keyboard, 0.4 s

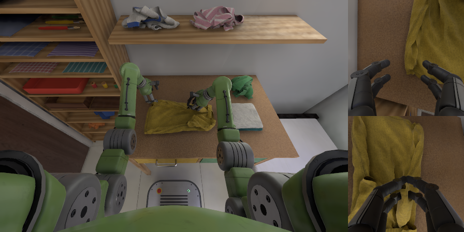R 107 624 480, -44 87 23, -1 -26 96, 0, tips 18 -4 146, 18 5 147, -18 8 145, -18 -8 145. L -126 599 541, 29 91 29, 1 30 -96, 69, tips 19 43 146, 18 -42 146, -18 -43 146, -18 42 146. Base. Head 0 57. Camera 1514, 0 84 54, 100 0 0

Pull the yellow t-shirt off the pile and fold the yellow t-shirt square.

R> d13 r31 w8 i3 q1 j2
